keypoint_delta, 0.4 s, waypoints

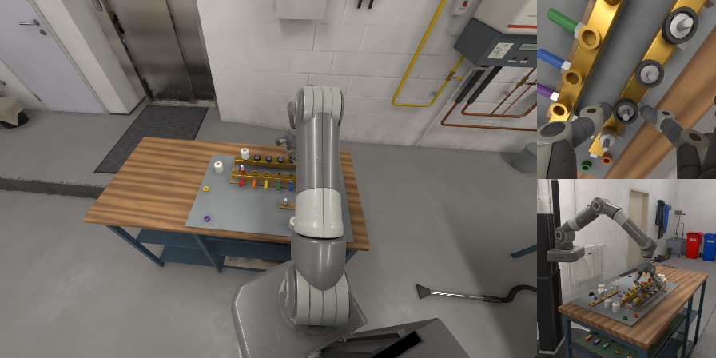R 125 759 758, 0 100 0, -35 0 94, 39, tips 0 -32 176, 30 118 162, 0 30 178, -30 119 161. Base. Head -22 51. Camera 861, 0 77 63, 100 0 0

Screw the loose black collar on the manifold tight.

R500500500511500515489500485t500503500i500506495m500496500r500506495 B500500500
